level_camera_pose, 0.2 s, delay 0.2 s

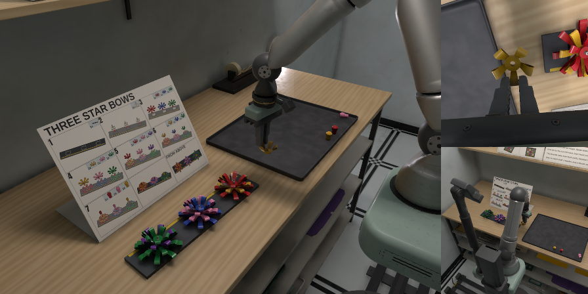R 122 541 889, 1 100 0, -72 1 -69, 11. Camera 1455, 0 53 84, 100 0 0
R531635472501600500428501431011

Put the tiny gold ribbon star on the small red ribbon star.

R513637457500600501430500428006
